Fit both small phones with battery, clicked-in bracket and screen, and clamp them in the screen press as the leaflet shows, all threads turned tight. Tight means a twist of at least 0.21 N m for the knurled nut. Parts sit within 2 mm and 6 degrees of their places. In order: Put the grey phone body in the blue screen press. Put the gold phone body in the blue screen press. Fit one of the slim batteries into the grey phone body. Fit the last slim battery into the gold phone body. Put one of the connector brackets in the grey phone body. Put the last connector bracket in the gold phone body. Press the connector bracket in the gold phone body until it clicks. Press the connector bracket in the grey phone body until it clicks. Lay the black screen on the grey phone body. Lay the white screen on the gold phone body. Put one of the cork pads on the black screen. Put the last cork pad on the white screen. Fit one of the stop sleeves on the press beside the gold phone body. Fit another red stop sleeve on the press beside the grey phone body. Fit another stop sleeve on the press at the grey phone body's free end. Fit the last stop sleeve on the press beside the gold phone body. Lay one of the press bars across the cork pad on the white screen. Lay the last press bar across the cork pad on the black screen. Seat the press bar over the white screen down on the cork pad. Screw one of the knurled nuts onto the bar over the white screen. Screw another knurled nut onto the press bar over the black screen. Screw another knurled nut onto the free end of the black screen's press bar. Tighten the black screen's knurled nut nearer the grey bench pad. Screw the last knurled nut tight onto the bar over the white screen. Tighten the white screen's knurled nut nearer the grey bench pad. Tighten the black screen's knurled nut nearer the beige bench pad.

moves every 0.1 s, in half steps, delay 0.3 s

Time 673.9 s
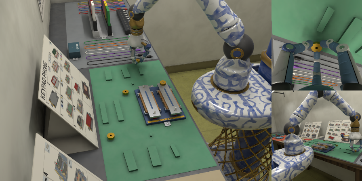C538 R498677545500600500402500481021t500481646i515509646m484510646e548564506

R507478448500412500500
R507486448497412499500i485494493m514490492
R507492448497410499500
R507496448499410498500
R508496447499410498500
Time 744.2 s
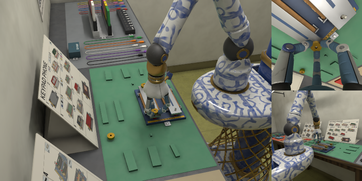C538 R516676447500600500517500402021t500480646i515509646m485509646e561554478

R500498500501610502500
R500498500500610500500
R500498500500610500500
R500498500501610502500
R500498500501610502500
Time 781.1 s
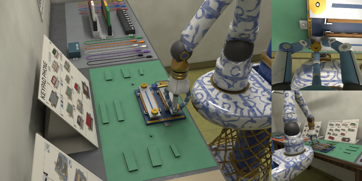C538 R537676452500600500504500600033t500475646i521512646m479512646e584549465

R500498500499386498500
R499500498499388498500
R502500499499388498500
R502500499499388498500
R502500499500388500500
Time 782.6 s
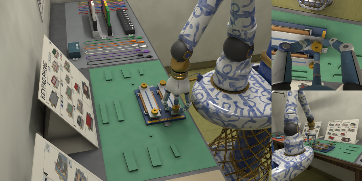C538 R537676452500600500507500400035t500475646i522513646m478513646e580548474

R500500500500386500500
R499500503499388498500
R501500502499394498500
R500500500498420501500
R500500500498448501500
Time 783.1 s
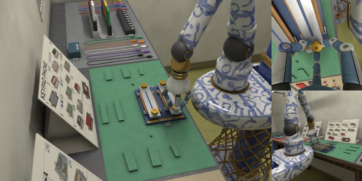C538 R537676452500600500592500460035t500475646i522513646m478513646e579548475

R500500500500462500500
R500500500500464500500
R500500500500464500500
R501500502500464500500e493500512
R501500502499466498500
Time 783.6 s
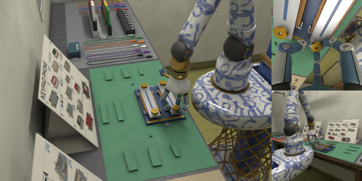C538 R537676452500600500598500518035t500475646i522513646m478513646e579548475

R500500500499466498500e477504539
R499500498500466500500e475506545
R500498500498468501500e475506545
R500498500497468499500e475506545
R500500500499466498500e472510545
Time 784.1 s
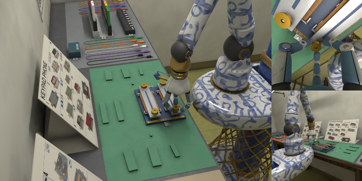C538 R537676452500600500585500553035t500475646i522513646m478513646e574548483

R499500498500470500500e474512541
R499500498498484501500
hold
hold
hold
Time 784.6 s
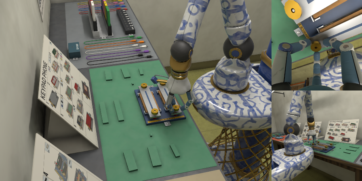C538 R536676452500600500566500575035t500475646i522513646m478513646e568551493

Rt500503500i497498500m502499500
Rt500504500i496498500m503498500
Ri496498500m503498500
Rt500504500i496498500m503498500
Rt500504500i496497500m503498500
Rt500501500i496497500
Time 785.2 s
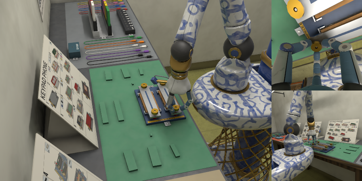C538 R537676452500600500565500576028t500478646i519511646m481511646e568551493

Ri499499500m499500500
Rt500507498i492495496m507496497
Rt500512495i486492492m514492493
Rt500509496i489493494m511494495
R500498500500514500500t500510495i488492493m511493494e498502504
R500498500500558500500t500511495i487492493m512492494e495502508
R502500499502596499500i486492492m512491493
R502500499502610499500t500512494i485491491m513490492
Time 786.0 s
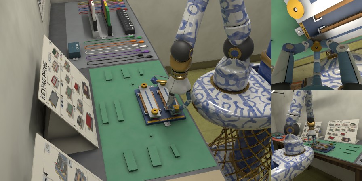C538 R537676452500600500567500575022t500481646i516509646m484510646e568551494

R502498499500614500500t500514493i483490490m515489491
R500498500500612500500t500515493i481489489m516489491
R499498498502612499500
R499498498502614499500i482489489m516489490
R499500498503614501500
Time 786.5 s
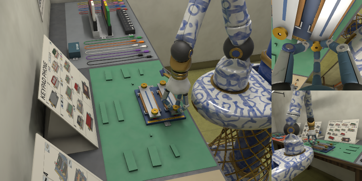C538 R537676452500600499600500491021t500481646i515509646m484510645e571549488

R499498498503614501500
R499498498500612500500
R500500500500612500500
R500498500500612500500
R500498500500612500500
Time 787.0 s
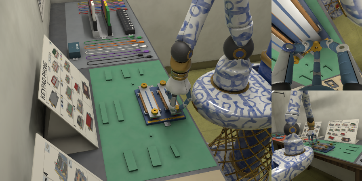C538 R537676452500600500538500408021t500481646i515509646m485510645e574548483

R500500500502612499500
R500500500502614499500m515488490
R500498500501614502500
R498498501501612502500
R498498501500612500500
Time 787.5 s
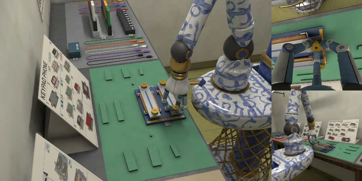C538 R536676451501600500436500423021t500481646i515509646m484510645e575548480

R500498500500614500500
R500498500501612502500
R500498500501612502500
R500498500500614500500
R500498500500614500500t500516492i484488489
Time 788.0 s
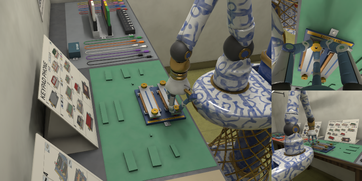C538 R536676452500600500402500520021t500481646i515509646m484509645e576548478

R500498500501612502500
R500498500501612502500
R500498500500614500500
R502498499500614500500
R502498499503612501500
